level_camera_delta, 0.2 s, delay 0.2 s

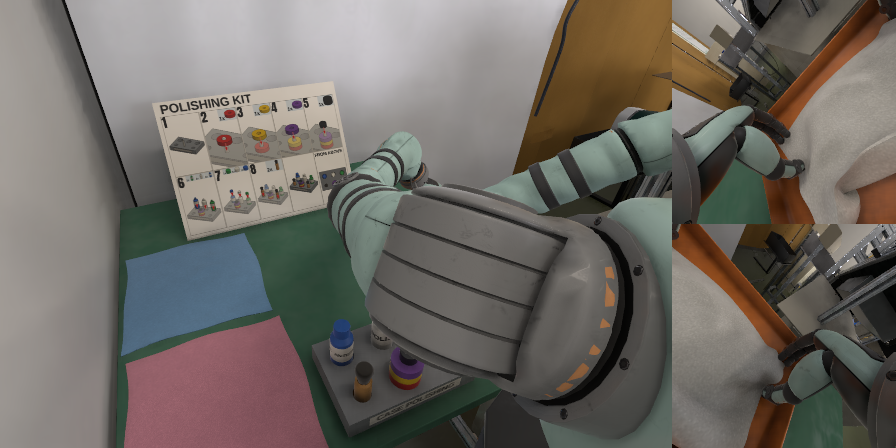R 317 512 560, 0 100 -1, 89 0 45, 41, tips 13 12 104, 18 66 106, 4 66 106. L 221 515 751, 0 100 0, -91 0 -41, 36, tips 13 -15 104, 18 -64 105, 3 -63 105. Base. Camera 532, 0 58 82, 100 0 0

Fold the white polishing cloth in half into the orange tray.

R501503500500500500501t500499500i500500500m500500500 L499505500500500500501t500500500i500500500m500500500 B500500500
